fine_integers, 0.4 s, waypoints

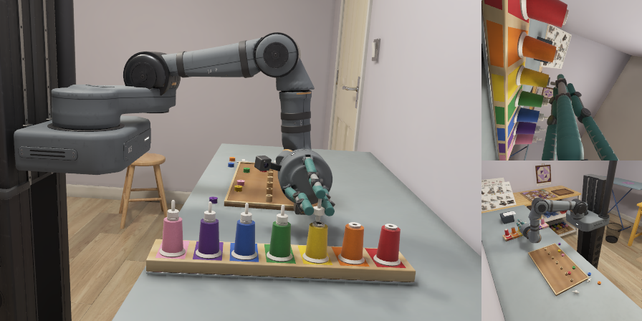R 525 -231 117, 6 -100 0, 86 5 51, 21. Base. Camera 431 -924 335, -5 97 -22, 100 6 5
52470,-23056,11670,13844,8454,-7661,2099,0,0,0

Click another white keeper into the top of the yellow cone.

52547,-23018,10920,13852,8479,-7640,0,1,-10,-1
